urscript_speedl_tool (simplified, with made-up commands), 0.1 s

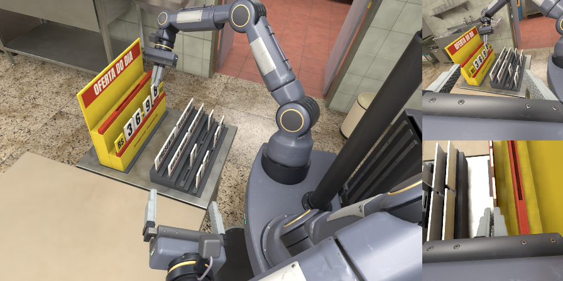R -160 630 855, -20 76 -62, -95 0 30, 4. L -15 462 263, -12 19 97, 93 37 4, 110. Base. Camera 829, 6 73 68, 100 -8 0

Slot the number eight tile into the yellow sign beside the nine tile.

right: speedl(in_tool([-0.009, 0.010, 0.004, 0.00, 0.00, 0.00]), a=5)
right: rq_move(255)
left: speedl(in_tool([0.000, 0.000, 0.000, 0.00, 0.00, 0.00]), a=5)
left: rq_move(0)
set_base([0.000, 0.000, 0.00])
